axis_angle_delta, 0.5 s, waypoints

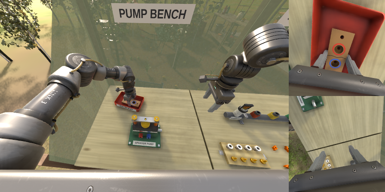R 411 -323 256, 0 0 -100, 99 -12 0, 74. L 595 107 19, 0 0 -100, 94 -33 0, 56. Base. Head 0 50. Camera 127 0 649, 64 0 -77, 0 -100 0

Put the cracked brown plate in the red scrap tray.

right position: 0.0 0.0 0.0; rotation: 0.52 -0.62 -0.59 0.1
left position: 0.0 0.0 0.3; rotation: 0.47 0.83 0.29 0.1; gripper: 7.0
base: 0.0 0.0 0.0
